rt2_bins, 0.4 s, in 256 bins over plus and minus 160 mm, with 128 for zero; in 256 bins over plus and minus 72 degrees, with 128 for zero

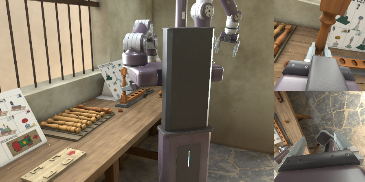R 175 -405 1212, 27 -1 -96, -71 -68 -19, 94. L 495 161 948, 62 72 -32, 76 -65 0, 28. Base. Camera -1155 486 1378, 94 -23 -26, -25 -97 -1

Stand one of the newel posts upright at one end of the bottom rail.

0 129 128 128 128 128 128 0 128 128 127 128 128 128 128 128 128 128
